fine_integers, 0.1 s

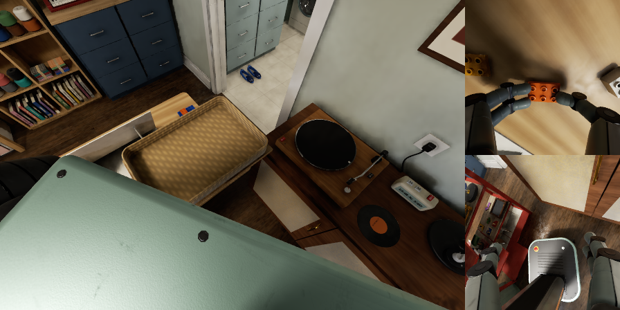R 170 -175 765, 48 34 -81, 0 -92 -39, 126, tips 0 -75 146, 12 74 147, -12 74 147. L 153 461 855, 0 1 -100, -97 -25 0, 34, tips 0 27 129, 12 -24 131, -12 -24 131. Base. Camera 110 25 1669, 44 17 -88, 37 -93 0
16956,-17472,76480,-26688,1436,-6816,12610,0,-7492,14557,1151,7366,14673,-1152,7366,14673,15252,46103,85483,-24781,19213,10,3385,0,2706,12943,1151,-2383,13068,-1152,-2396,13051,0,0,0

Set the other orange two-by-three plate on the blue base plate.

16974,-17459,76483,-26691,1435,-6816,12610,0,-7487,14560,1151,7360,14675,-1151,7360,14675,12733,48362,87408,-24535,18519,1987,1849,0,2007,12636,1151,-1802,12899,-1151,-1809,12830,7,1,1
